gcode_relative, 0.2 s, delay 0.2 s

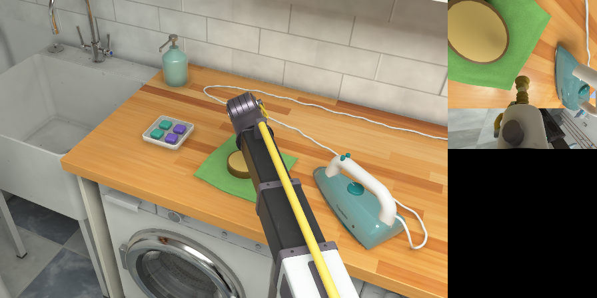R 450 -648 87, -27 -26 -93, -73 -58 37, 40. Camera 189 197 867, 32 -70 -65, -91 -42 1

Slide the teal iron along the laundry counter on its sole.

G91 G1 X-24.7 Y10.4 Z1.0 A-3.7 B6.4 C1.5 S40.0
